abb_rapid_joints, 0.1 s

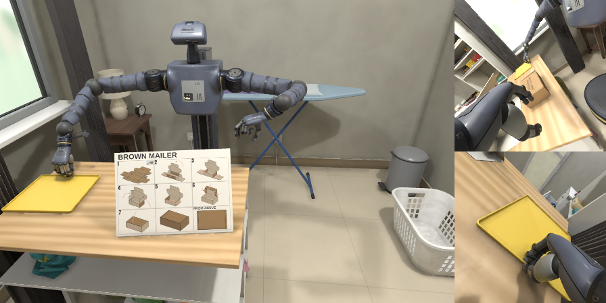R joints 78 80 -103 79 107 -30 -22, 524 -540 19, 0 0 -100, 98 17 0, 0, tips 17 38 124, 23 51 124, 5 50 124, -13 48 122, -27 51 109. L joints 64 78 -59 100 134 -75 -69, 443 307 202, 2 -26 -97, -8 96 -26, 51, tips 15 -14 124, 23 -79 125, 6 -80 125, -10 -41 66, -22 -39 60. Torso joints 619. Base. Camera 1597 385 745, -87 -13 -47, -12 99 -3
T_ROB_R: MoveAbsJ [78.2,80.1,-102.9,78.9,107.2,-30.1,-21.7], vmax, fine, tool0;
T_ROB_R: g_MoveTo 0.0;
T_ROB_R: Set_thumb [17.1,37.6,123.9];
T_ROB_R: Set_index [23.0,51.0,124.3];
T_ROB_R: Set_middle [4.6,50.0,123.9];
T_ROB_R: Set_ring [-12.9,47.9,121.7];
T_ROB_R: Set_little [-27.4,50.6,109.5];
T_ROB_L: MoveAbsJ [63.7,78.4,-59.0,99.8,133.8,-74.8,-69.4], vmax, fine, tool0;
T_ROB_L: g_MoveTo 50.6;
T_ROB_L: Set_thumb [15.0,-14.1,124.4];
T_ROB_L: Set_index [23.5,-79.4,125.3];
T_ROB_L: Set_middle [6.0,-79.9,125.3];
T_ROB_L: Set_ring [-9.9,-40.5,65.7];
T_ROB_L: Set_little [-21.6,-39.2,59.8];
Set_torso [619.4];
Set_base [0.0,0.0,0.0];

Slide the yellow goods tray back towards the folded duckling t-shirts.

T_ROB_R: MoveAbsJ [74.8,76.4,-98.9,74.4,108.1,-31.0,-23.2], vmax, fine, tool0;
T_ROB_R: Set_thumb [18.3,68.4,108.9];
T_ROB_R: Set_index [19.6,37.6,118.0];
T_ROB_R: Set_middle [4.9,44.4,120.4];
T_ROB_R: Set_ring [-11.8,45.8,120.6];
T_ROB_R: Set_little [-27.5,50.9,109.5];
T_ROB_L: MoveAbsJ [63.7,78.1,-59.0,99.7,133.7,-74.7,-69.3], vmax, fine, tool0;
T_ROB_L: g_MoveTo 50.7;
T_ROB_L: Set_thumb [15.0,-13.9,124.4];
T_ROB_L: Set_index [24.2,-79.5,125.2];
T_ROB_L: Set_middle [6.0,-80.0,125.3];
T_ROB_L: Set_ring [-10.0,-40.6,65.6];
T_ROB_L: Set_little [-21.0,-39.1,59.7];
Set_torso [620.9];
